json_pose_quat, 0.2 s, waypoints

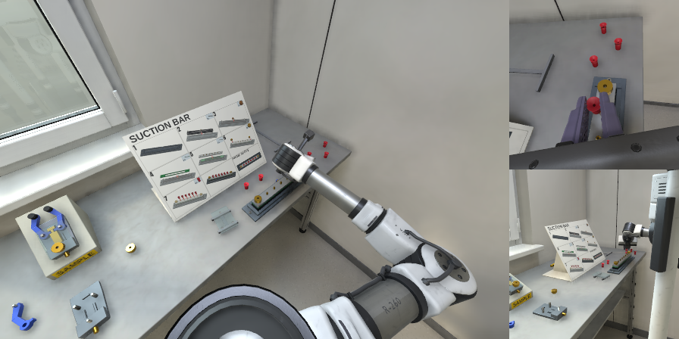R 761 -264 89, 61 -46 -65, -61 -79 0, 16. Base. Head -9 46. Camera 250 -13 598, 69 -11 -72, -16 -99 0
{"arm": {"position": [0.761, -0.264, 0.089], "rotation": [0.134, 0.859, -0.292, 0.398], "gripper": 0.016}, "base": [0.000, 0.000, 0.000], "head": [-0.159, 0.799]}

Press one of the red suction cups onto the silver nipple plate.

{"arm": {"position": [0.763, -0.277, 0.081], "rotation": [0.148, 0.851, -0.313, 0.395], "gripper": 0.000}}
